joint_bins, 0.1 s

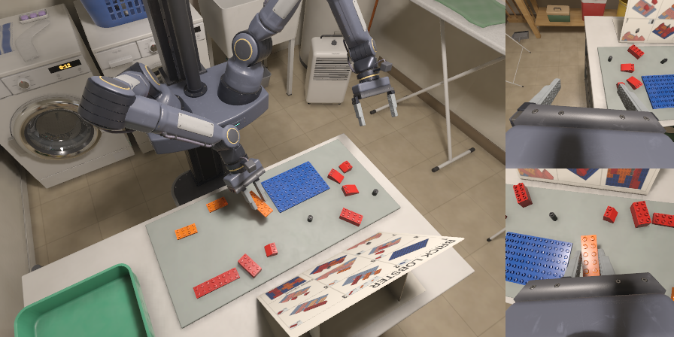R joints 4 54 32 118 58 -47 107, 496 -25 926, 60 14 -79, 23 -97 0, 31. L joints 27 20 -25 113 84 38 46, 458 450 1003, 75 -13 -64, -18 -98 0, 110. Torso joints 578. Base. Camera 909 -254 1748, -52 27 -81, 49 87 -2

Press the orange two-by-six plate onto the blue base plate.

114 138 130 119 137 115 137 0 128 128 128 128 128 128 128 255 128 128 128 128
